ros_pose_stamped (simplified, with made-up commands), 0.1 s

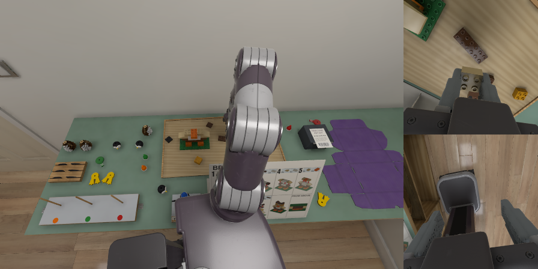R 307 -166 239, 0 0 -100, 0 -100 0, 94. L 179 549 134, 1 1 -100, 94 33 2, 31. Base. Head 81 57. Camera -48 71 868, 9 54 -84, 99 -16 0
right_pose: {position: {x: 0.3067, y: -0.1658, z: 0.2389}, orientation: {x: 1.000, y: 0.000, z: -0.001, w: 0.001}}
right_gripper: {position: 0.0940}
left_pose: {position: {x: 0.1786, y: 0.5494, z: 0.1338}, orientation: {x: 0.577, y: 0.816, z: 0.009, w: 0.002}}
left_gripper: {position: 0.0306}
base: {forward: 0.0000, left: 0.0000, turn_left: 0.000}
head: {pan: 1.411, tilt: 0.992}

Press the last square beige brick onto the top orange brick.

right_pose: {position: {x: 0.3068, y: -0.1658, z: 0.2389}, orientation: {x: 1.000, y: 0.000, z: -0.001, w: 0.001}}
left_pose: {position: {x: 0.1247, y: 0.5586, z: 0.1447}, orientation: {x: 0.415, y: 0.910, z: 0.004, w: 0.001}}
left_gripper: {position: 0.0206}
base: {forward: -0.0001, left: -0.0001, turn_left: 0.000}
head: {pan: 1.409, tilt: 0.992}
